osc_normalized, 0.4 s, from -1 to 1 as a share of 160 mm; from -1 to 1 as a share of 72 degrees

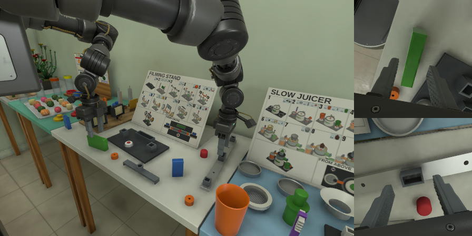R 635 -254 63, 0 0 -100, -94 -34 0, 58. L 289 135 80, 0 0 -100, 91 41 -1, 42. Base. Camera 109 -587 448, 60 69 -41, 76 -64 2

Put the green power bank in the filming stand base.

[0.000, 0.000, 0.000, 0.000, 0.000, 0.000, -0.06, -0.003, -0.001, -0.188, 0.006, -0.002, -0.001, 0.23, 0.000, 0.000, 0.000]
